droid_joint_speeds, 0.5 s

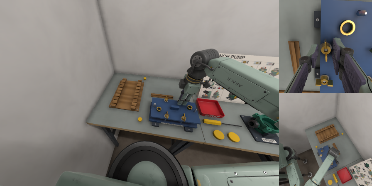R joints 87 109 -80 118 -68 90 120, 599 -172 99, 0 0 -100, -100 -4 0, 27. Torso joints 590. Base. Camera 234 13 519, 66 11 -74, 16 -99 0

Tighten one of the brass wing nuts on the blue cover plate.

[0.00, 0.00, 0.17, -0.04, 0.07, 0.15, -0.34, 0.77, -0.001, 0.000, 0.000, 0.000]
